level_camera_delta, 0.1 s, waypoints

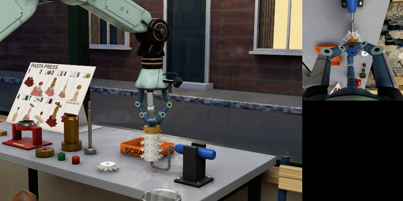R 4 246 1255, 1 100 1, -93 1 -37, 25, tips 0 -20 147, 20 2 145, -22 4 146. Base. Camera 403, 0 15 99, 100 0 0

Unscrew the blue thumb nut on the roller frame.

R497500497500540501506t500497499i504504500m496503500 B500500500
